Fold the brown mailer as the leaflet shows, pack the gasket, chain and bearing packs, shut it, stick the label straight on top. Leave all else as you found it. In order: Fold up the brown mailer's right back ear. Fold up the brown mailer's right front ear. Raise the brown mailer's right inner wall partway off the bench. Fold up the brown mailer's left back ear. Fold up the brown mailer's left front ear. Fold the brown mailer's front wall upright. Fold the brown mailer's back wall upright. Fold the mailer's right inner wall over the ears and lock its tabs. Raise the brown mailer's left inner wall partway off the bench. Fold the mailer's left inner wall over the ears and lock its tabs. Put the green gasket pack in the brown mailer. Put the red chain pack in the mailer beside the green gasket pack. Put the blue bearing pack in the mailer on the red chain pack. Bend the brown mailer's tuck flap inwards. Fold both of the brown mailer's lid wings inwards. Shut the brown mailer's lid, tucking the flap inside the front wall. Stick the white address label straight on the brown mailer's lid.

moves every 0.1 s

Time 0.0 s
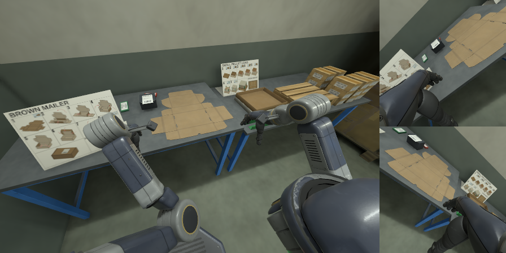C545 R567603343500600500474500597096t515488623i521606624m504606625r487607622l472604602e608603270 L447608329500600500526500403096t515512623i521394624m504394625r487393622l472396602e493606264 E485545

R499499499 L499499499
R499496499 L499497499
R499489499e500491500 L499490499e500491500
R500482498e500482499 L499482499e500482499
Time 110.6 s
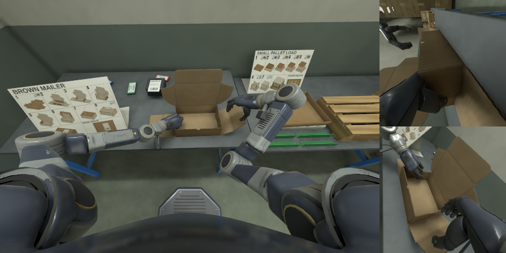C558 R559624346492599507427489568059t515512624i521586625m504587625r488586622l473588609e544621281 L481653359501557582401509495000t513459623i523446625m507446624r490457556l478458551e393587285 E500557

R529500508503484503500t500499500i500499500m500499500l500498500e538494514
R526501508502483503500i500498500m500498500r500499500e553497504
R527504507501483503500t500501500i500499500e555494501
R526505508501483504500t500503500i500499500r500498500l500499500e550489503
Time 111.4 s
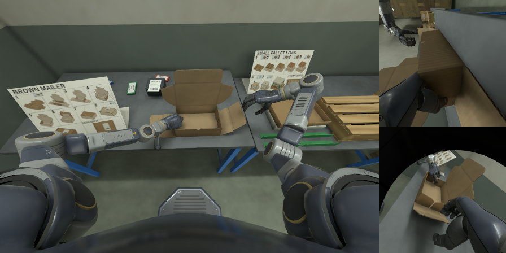C558 R581627354478597503404477519050t515516624i521580625m504582625r488582622l473584609e582609288 L481653359501557582401509495000t513459623i523447625m507446624r490457556l478458551e393588285 E500557

R522507510501483503500t500498500m500499500l500499500e529464516
R519510509502486503500m500499500
R514514507502489503500m500499500
R510519506501491503500
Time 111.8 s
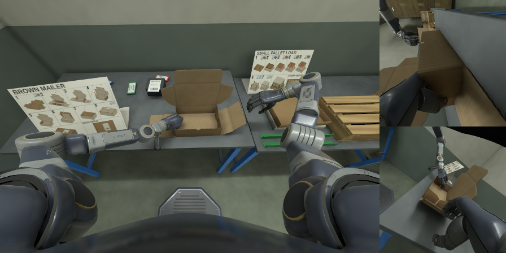C558 R589632357472596500404472499052t515514624i521580625m504581625r488582622l473583609e592594296 L480653359501557582401509495000t513459623i523447625m507446624r490457556l478458551e393588285 E500557

R505528504500494502500
R500529500500498501500
R498517498
hold
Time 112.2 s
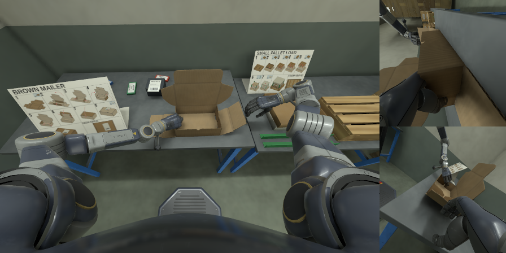C558 R590641358470596499405470495052t515514624i521580625m504581625r488582622l473583609e592584301 L480653359501557582401509495000t513459623i523447625m507446624r490457556l478458551e393588285 E500557

R499500499
hold
hold
hold
R486507499500500501500
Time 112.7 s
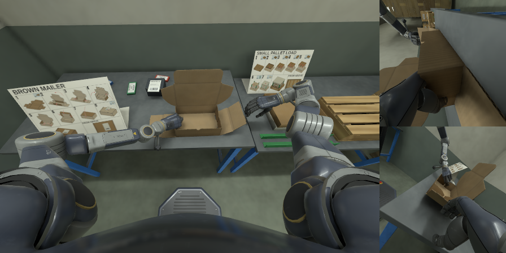C558 R590641358471596499405471496052t515514624i521580625m504581625r488582622l473583609e592585301 L480653359501557582401509495000t513459623i523447625m507446624r490457556l478458551e393588285 E500557

R473513500
R465509500500500501500
R461500500
R460493498
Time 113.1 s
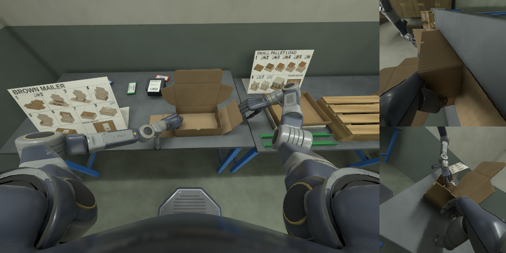C558 R576645358470595499405470496052t515514624i521580625m504581625r488582622l473583609e585600296 L480653359501557582401509495000t513459623i523447625m507446624r490457556l478458551e393588285 E500557

R460488497
R462486497
R464485498500500502500
R471480499503500505500
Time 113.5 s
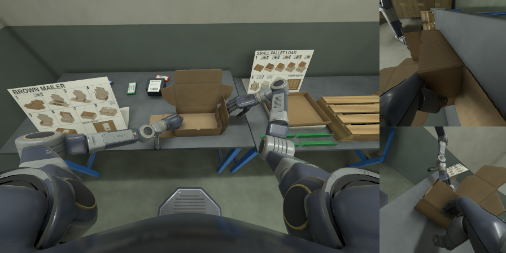C558 R561640357469595499405469496051t515514624i521580625m504579625r488582622l473583609e577609292 L481653359501557582401509495000t513459623i523447625m507446624r490457556l478458551e393588285 E500557

R477477500507499508500e494508495
R476485502511499511500
R472498503512499512500
R471510503513499510500
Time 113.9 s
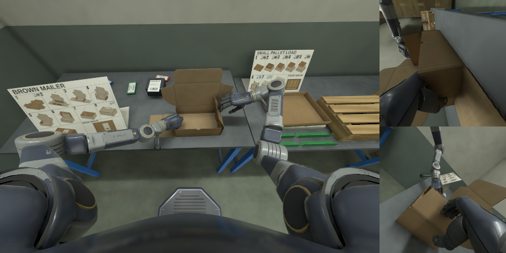C558 R548632358455589512411456489050t515514624i521578625m504580625r488582622l473583609e573613289 L480652359501557582401509495000t513459623i523447625m507446624r490457556l478458551e393588285 E500557

R474516503512499507500
R485512502507499504500
Ri500504500
R499502500501500500500
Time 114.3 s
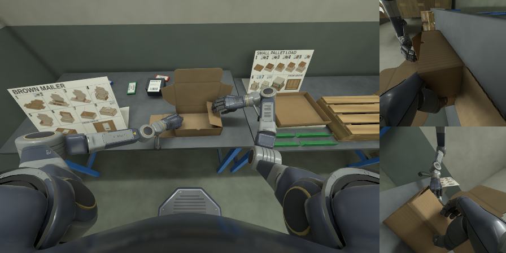C558 R541636360449583521414452483051t515514624i521579625m504580625r488582622l473583609e569617286 L481652360501557582401509495000t513459623i523447625m507446624r490457556l478458551e393588285 E500557

Ri501504501
hold
R498502500t500501500i501501500r500498500l500499500 Lt505481492i498509496m499509496
R493508500502500499500i500499500m500499500 Lt506474487i497513494m499512493r499500500
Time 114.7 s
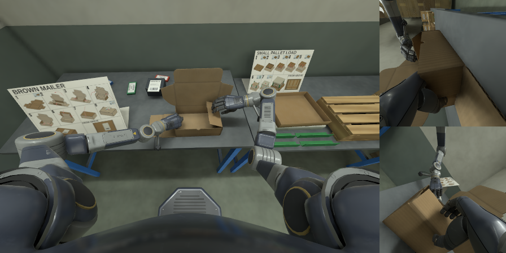C558 R541636360449583522414452482052t515514624i521581626m504580625r488581622l473583609e569617286 L481652359501557582401509495000t513459623i523447625m506446624r490457556l478458551e393588285 E500557

R488515500504500497500t500502500i500497500m500497500r500497500l500497500 Lm499513493
R489517500506502495500t500506500m500498500 Lt506473486i497513494
R493517499507503493500t500509500i500497500r500495500l500495500 Lt506473487
R496517498506503491500 Li498514494
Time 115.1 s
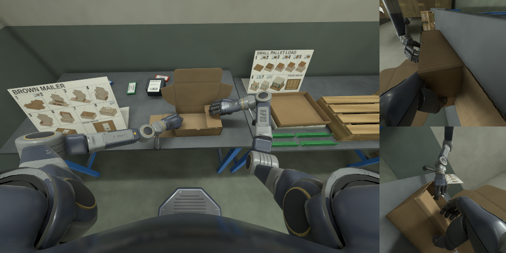C558 R538642360455584530411459481050t513513624i521579626m504578625r488577622l473579609e567620282 L480653360501557582401509495000t513458623i522447625m508446624r489457556l478458551e393588285 E500557

R497516497505503490500
R498515497503504490500t503507500i500498500 L501507498
R499514497501504490500 L501506498
R499513497501504490500 L500505499
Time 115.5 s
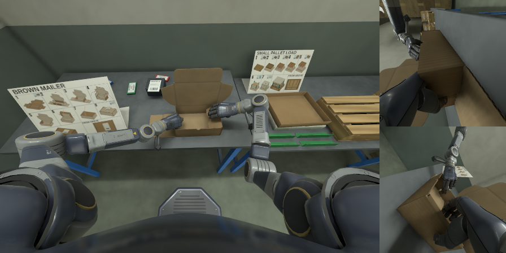C558 R539648359470588537405474484046t513517625i521578625m504578625r488575622l472577609e565624276 L481652360501557582401509495000t513458623i523447625m509446624r489457556l478458551e393588285 E500557

R500512496501504491500t502507499i500495500m500497500r500497500l500497500 L500504499
R501511497501504491500t502508499 L500503500
R502511497501504491500t502509498i500494499m500496499l500497500 L501502500
R502512497500504492500t501509499i500494499m500496499r500497500l500497500 L500501500
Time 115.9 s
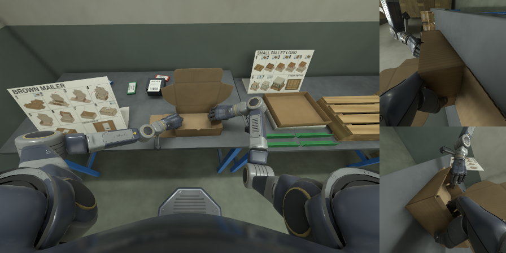C558 R540653358485591540401488490037t515522624i521574625m504575625r488572622l472574609e564626272 L481652359501556583400509496000t513458623i523447625m509446624r489457556l478458551e393587285 E500557

R502511498500503493500t501509499i500494499 L500501500
R502506499501502495500t501508499i500494499m500497500l500498500
R500502499501501497500t501509498i500494499m500496500r500498500l500498500 L501501500
R500501499t501509498i500492499m500496500r499497500l500497500
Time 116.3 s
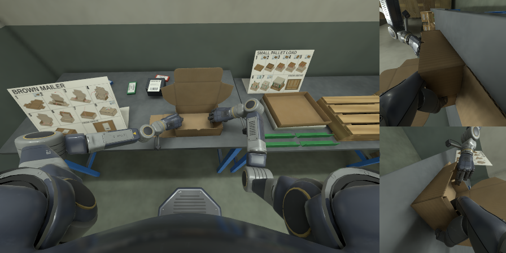C558 R541655358493591541400496493028t514527623i521570625m504570624r488569622l472571609e563627269 L481652359501556583400509496000t514458623i523447625m509446624r489457556l478458551e393587285 E500557

R500500499500500499500t501511498i500492499m500497500 L500501500
Rt502512497i500492498m500497499r500498500l500498500
R499500499500501499500t502514497i500491498m500497499r500498500l500498500
Rt502515496i500489498m500496499r500498500l500498500
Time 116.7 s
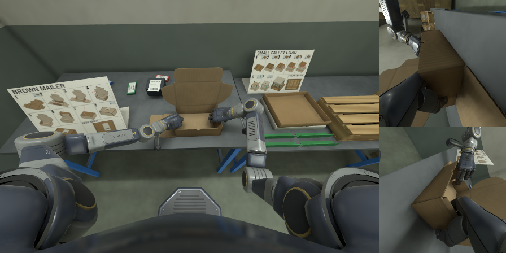C558 R541655358495591541400497494024t514528623i521568625m504567624r487566622l472568609e563627269 L481652359501556583400509496000t514458623i523447625m509446624r489457556l478458551e393587285 E500557

Rt502516496
R501499499499497506500t502518495i500489497m500496499r500498500l500498500
R503497500499494512500t502520494i500488496
R504496501500494514500t502520494i500487496m500495499r500498500l500498500
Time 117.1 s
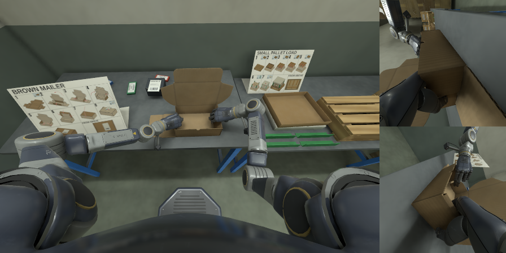C558 R541655358486591539401489490021t514530623i521567625m504566624r487564622l472566609e564626271 L481652359501556583400509496000t514458623i523447625m509446624r489457556l478458551e393588285 E500557

R503495500501495511500t502520494i499486496m500494499
R501495500502499501500t502520493i499485495r501495499
R498496500503504492500t502521492i499484495m500493497r501495498 Lt504473487
R498497499503504492500t502522492i499483495m500492497r501494498l500498500
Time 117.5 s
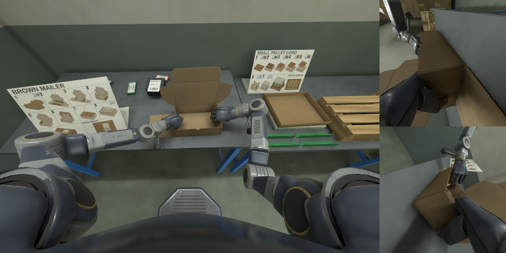C558 R541654358483589541402486489016t514533623i521565625m504564624r488563622l472564609e564626270 L481652359501556583400509496000t514458623i523447625m509446624r489457556l478458551e393588284 E500557

hold
Rt503524491i499485495m500493498r500496499
Rt503522492i500487496
Rt504525490i500486495r500496499
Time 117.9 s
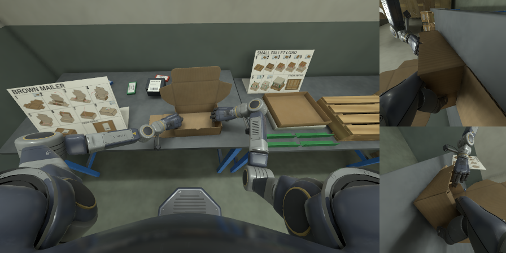C558 R541653358486589543401489490013t513534623i521562625m504562624r488561621l472563609e564626270 L481652359501556583400509496000t514458623i523447625m509446624r489457556l478458551e393588284 E500557

R499499499500499502500
R501498499499496508500m501494497
R503498500497494514500t504523491r500495498
R503498500497493516500
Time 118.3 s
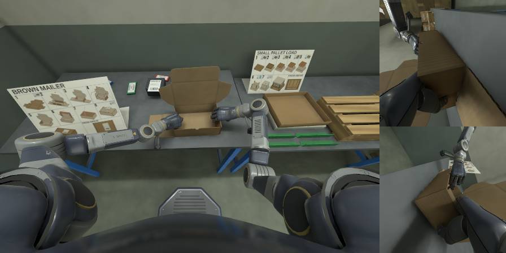C558 R541653358477589541403481486011t514536622i522562625m504562624r487561622l472563609e565625273 L481652360501555583400509496000t514459623i523446625m509447624r489457556l478458551e393588284 E500557

R502497500498495512500i499485495m500493497r501494498l501498500
R500497499500500501500
R498497498502504491500t503526490i499488496m500495498r501496499
R497497497503506487500 Lt503473487m497511494
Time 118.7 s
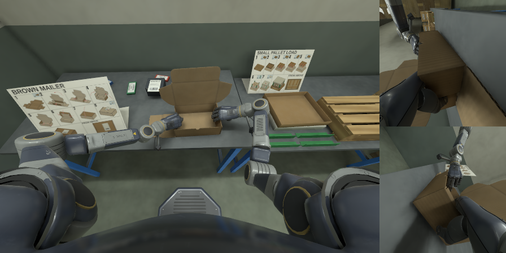C558 R541652358473588539404477485011t515534623i522560624m504560624r488560621l473562609e565625273 L481652359501555583400509496000t514459623i523446625m509446624r489457556l478458551e393588284 E500557

R497498498503506488500
R498500499502504493500t503526490i498486495m500492498r500495498l500498499
hold
Rt503526489l500499500
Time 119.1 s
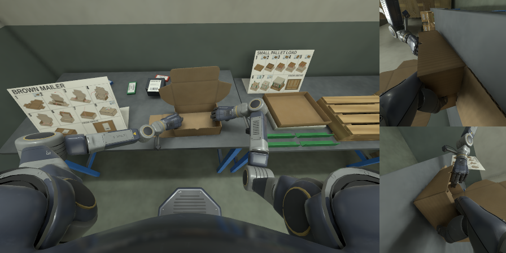C558 R541652358486589543401489490008t514536624i520558624m504559624r488559621l473560609e564626270 L481652360501555583400509496000t514459623i523446625m509446624r489457556l478458551e393588284 E500557

hold
R499500500502500500500t503524490i500489496m500495498
R498506500509501498500t503521492i500491497m500496498
R496511500516503497500t503518493i500493498r500497499l500499500
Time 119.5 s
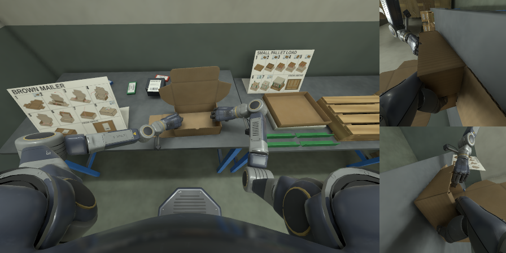C558 R541654358487587548401491490008t514535624i521558624m504558624r487558621l473560609e563627267 L481652360501555583400509496000t513459623i523446625m509446624r489457556l478458551e393588284 E500557

R496513501519503497500t502517494m501497499r500498499
R497511501517503497500t502516494i500494498
R498509500510501497500t500515494
Rt501516494m500499499r501500500
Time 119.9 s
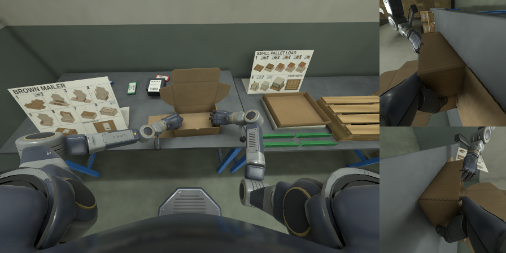C557 R541655361494576565400497493005t517536624i521556623m505557624r487557620l473559609e560630260 L481652360501555583400509496000t514458623i523446625m509446624r489457556l478458551e394588285 E500557

hold
R499510499503499501500t500515495i500497499r500501501
hold
Rt500514495
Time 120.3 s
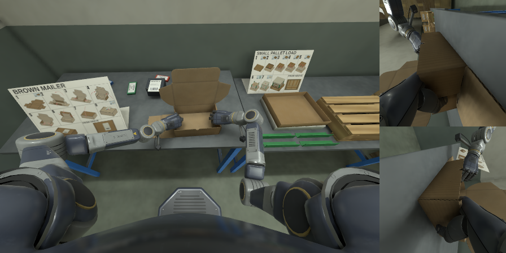C558 R540655361494576564400498493005t517536623i521556624m504557623r488558621l473559609e560630260 L481652360501555583400509496000t514458623i523446625m509446624r489457556l478458551e394588285 E500557

Rm500499500r500499500 Lt502474487
R498513499 L501500501t501477489i497513494m497510495r500499500
R498518499 L501498502t501480491i498512495m497508496
R498522499r500499500 L501497503t501482492i498511495
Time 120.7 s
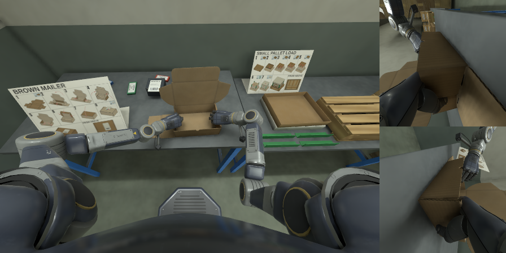C557 R540656361494576564400498494005t517536623i521556624m504557623r488558621l473559609e560630260 L481652360501556583400509496000t513458623i523446625m507446625r490457556l478458551e394588286 E500557

L501498502t500483493i498510496m499508496
Lt500484493m499507496
Rr500498499 Lt500485494i498509496
Lm499507497
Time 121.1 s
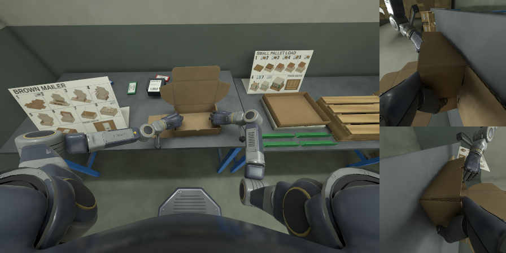C557 R541656361495577564400498494005t515536623i521556624m504557623r488558621l473559609e560630260 L481651361501555583400509496000t513459623i523446625m506446625r490457556l478458551e394587287 E500557

R498519499
Rr500499500 Lt500486495
hold
Lt499486495i498509497m499506497
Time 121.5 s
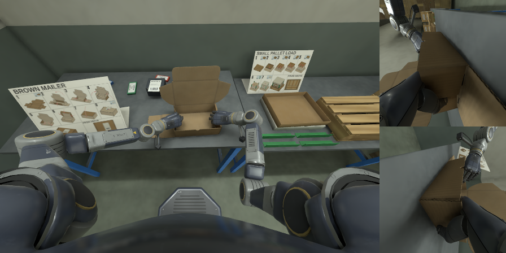C557 R541656361495577564400498494005t515536623i521556624m504557623r487557621l473559609e560630260 L481651361501555583400509496000t513459624i523446625m506446625r490457556l478458551e394587287 E500557

L500501503
hold
hold
R499514500503497501500 L500499503t499489496i499507497m500505497
R500509500502497501500t502513496i500498499 L500498503t500496499i500503499m500502499
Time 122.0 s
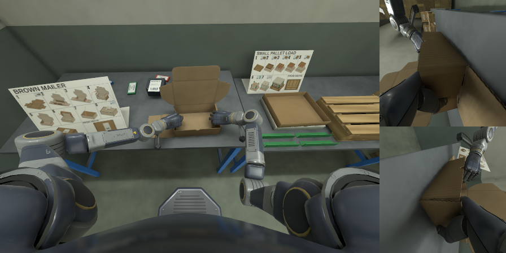C557 R541656361494577563400498494005t514536623i521556624m504557623r487557621l473559609e560630261 L481651361502555583400509496000t513459624i523446625m506446625r490457556l478458551e394587287 E500557

R500504501501497501500t502511497i500499500m500500501 L500497503t500501500i500499500m500499500
R501499501500498501500t501507498 L500497502
R502494501500498501500t500502500i500499500m500500499 L501497501t500502500i499498500m500498500
R502490500500498501500t500499500i500499499m500500499r500501500 L501496499t500500499i499500500m500500499
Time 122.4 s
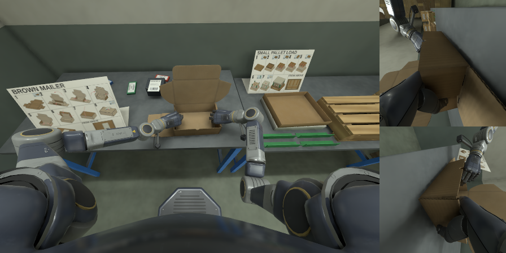C558 R541656360494579561400498492006t515536623i521558624m504558625r487557621l473559609e561630261 L481650361501556583400509496001t513461624i524444626m506444625r490457556l478458551e393585286 E500557

R502486499499498502500t500498499i500500499m500501499r500502500l500502500 L500496497t500504500i500496500m500496500
R501485498498498502500t500501499i500499499m500499500r500500499l500501500 L499496497t500504500r500501502l500501501
R500485499498498502500t499500500i500501500m500501500r500501500l500502500 L498491497497500499500t501511501i501489500m500489501r500500504l501502505
R499484500497498502500t499496500i500505500m500505500r500505500l500505500 L497485496493500498500t502505501i500496500m500496500r500501504l500501504
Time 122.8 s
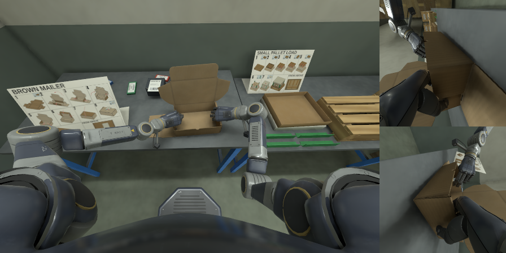C558 R541649360490580559401495489009t515534623i521558624m504558624r487559621l473561609e562628265 L480647360502557582400509496013t513467624i523438626m506438625r490457558l478459553e392582287 E500557

R499476498492498503500t500493501i500509501m500507501r500509500l500508500 L493478494489499496500t502509500i500492500m500492500l500500502
R499467497487498503500i500506501r500507500 L489473492485498495500t501503500i500498500m500498500r500503504l501502503
R495468498485499503500i500503501m500503501l500504500 L485477492485498492500t500505500i500495500m500495500r500502504l501502503
R489475499484501504500t501500500l500501500 L481485493488497489500t500503500r500501505l501501503
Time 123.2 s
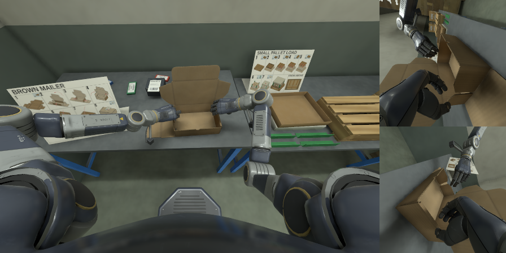C558 R540638359485587547401490488022t515528624i521565625m504565625r487567621l472568609e565624275 L477638357504570571401514492026t515473624i523433626m506433625r490460562l479461557e388565288 E500557

R482485501484504504500 L476493495490496487500i500498500r500500502
R476494503485507503500t500501500i500502501m500501501r500499500l500499500 L474498497491496486500r500500502
R474499504485508503500i500500501m500500501 L472500498492496485500l500500501
R474499505486508503500i500501500m500501500l500499500 L472501498493495485500
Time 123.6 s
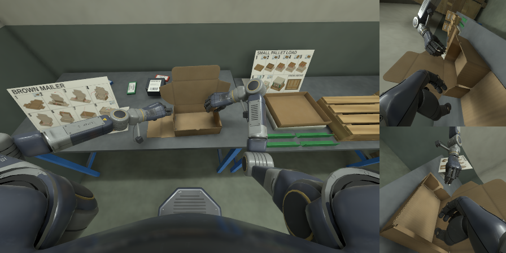C558 R530634360482596524402482500023t515528624i521567626m504566626r487566621l472568609e564620283 L465636355518579559408535482031t515476624i523430626m506430625r490460566l479461559e381575271 E500557

R476500505486509503500t500505499i500497499m500498499 L472503498493495485500e498531465
R478504505486508503500t500501500i500498500m500499500 L472503498492495485500e501527471
R482515504489506503500 L471503497492495485500
R486527502493504502500 L471503498492495485500
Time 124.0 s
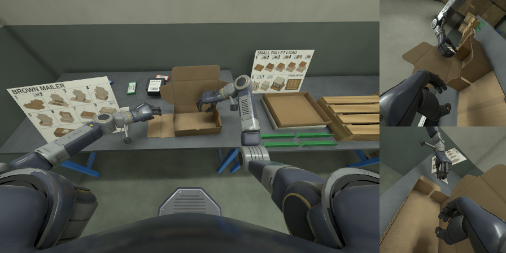C558 R520637362480598506403480515020t515530624i521565626m504565625r487566621l472568609e560617287 L453637354532579552420552470031t515476624i523430626m506430625r490460566l478461560e380586257 E500557

R493538500t500499500 L472503498492496485500
R499544499500501500500t500499500 L473504497492496485500
R501538499 L475507498492495486500
R501526499 L480512498492495487500
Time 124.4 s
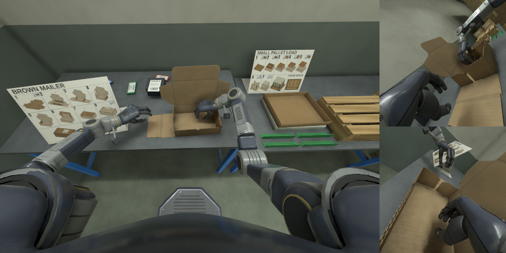C558 R518654362480598503404480518021t515529624i521564626m504565625r487566621l472568609e559620284 L441639353547576545436564457031t515476624i523430626m506430625r490460566l478461560e382591251 E500557

R501518499 L487526499495497491500
R501514499 L494537499
R500513499 L499527500
Rt499497501 L500510501
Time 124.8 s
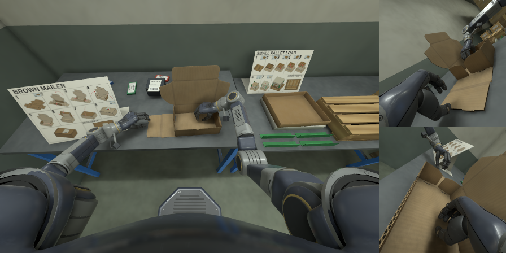C557 R518657364480598504404479518018t516532623i521564626m504565625r487566621l472568609e558620285 L437651353552574543443567453031t515476624i523430626m506430625r490460566l478461560e387599254 E500557

Rt498496502
Rt497495502
hold
Rt496494502
Rt495493502 L500499499
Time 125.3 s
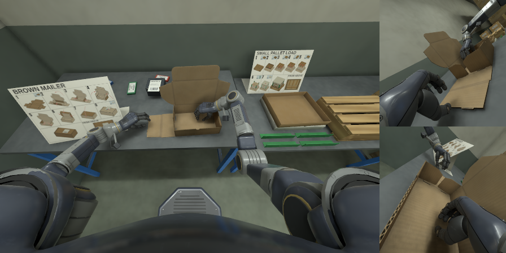C557 R518657364480598504404480518018t517532623i521564626m504565625r487566621l472568609e558620285 L437652354552574543443567453031t515476624i523430626m506430625r490460566l478461560e387599254 E500557

hold
Rt494492502
R499512497
Rt494492502
Rt494492502
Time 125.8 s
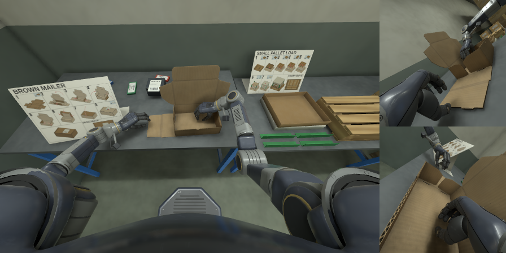C557 R518657364480598504404480518019t516531624i521564626m504565625r487566621l472568609e559620285 L437651353552574543443567453031t515476624i523430626m506430625r490460566l478461560e387599254 E500557

Rt494491502 L500504501
Rt493491502 L499511503
Rt493490502 L500511504
L504506503
